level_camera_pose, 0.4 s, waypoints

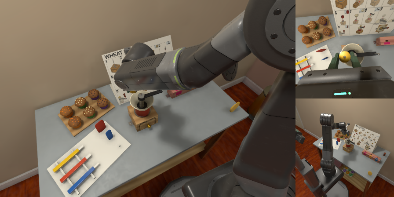R -70 496 446, -19 92 33, 88 1 47, 35. Base. Camera 764, -1 79 62, 100 1 0
R482624361481592533588501547035 B500500500

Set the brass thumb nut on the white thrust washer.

R491628364482593533588500547031
